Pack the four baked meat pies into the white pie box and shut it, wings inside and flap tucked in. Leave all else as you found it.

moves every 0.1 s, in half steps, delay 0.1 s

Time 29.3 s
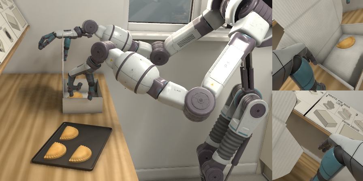C520 R393613696456588483416453473119t521486652i530630654m506630654e543614736 L447633590500600500596500471046t522487653i522397655m509445593e571616540

L520512388499498496500
L520512386500496497500
L519514387500496497500
L519516390
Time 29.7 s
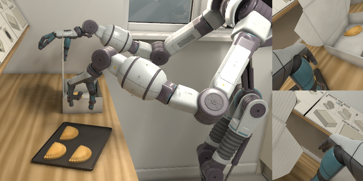C520 R393613695456588483416453473119t521486652i530630654m506630654e543614736 L452636567502600500596498473046t522487653i522397655m509445593e580612530

L516516389497498497500
L516516389497496497500
L517516388499496496500
L520518388499496496500
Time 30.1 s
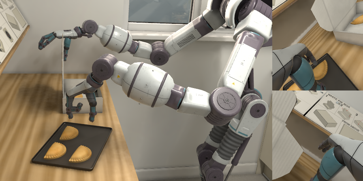C520 R393613696456588483416453473119t521486652i530630654m506630654e543614736 L456639544504600499597495475046t522487653i522397655m509445593e587608521

L519516390
L519518390497496497500
L520520391499496496500
L519516402497496497500
